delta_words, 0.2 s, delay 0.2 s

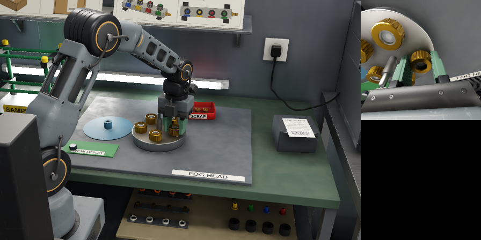R 0 630 1151, 0 100 0, 93 0 -36, 37. Base. Camera 698, 1 47 88, 100 -3 0

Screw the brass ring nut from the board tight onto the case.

R left 1 near 1 ccw 34 open 15 B500500500
